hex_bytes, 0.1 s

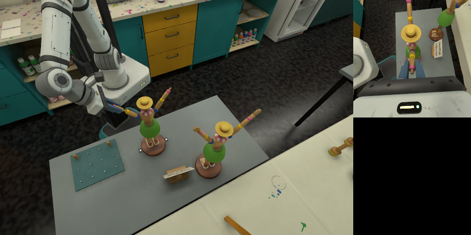R -219 536 418, 52 82 25, 44 0 -90, 16. Base. Camera 1662, 1 82 57, 100 -1 0

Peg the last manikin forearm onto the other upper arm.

7FB803823800800800FFF800800800
